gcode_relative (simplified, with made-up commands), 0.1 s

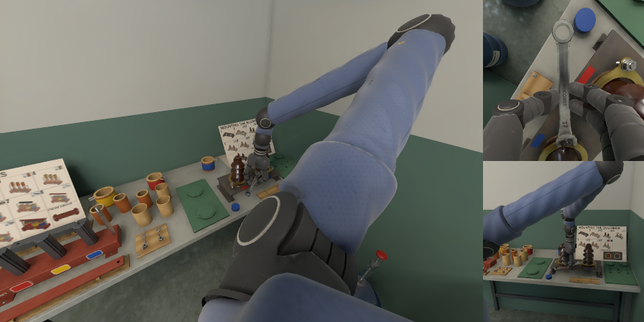R 276 -740 88, 11 0 -99, 99 -7 11, 11, tips 0 -16 176, 15 16 177, -15 19 177. Base. Head -68 32. Camera 84 -92 643, 32 -78 -53, -93 -38 0

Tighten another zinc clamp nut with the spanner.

G91 G1 X0.0 Y0.0 Z0.0 A0.0 B0.0 C0.0 S0.0
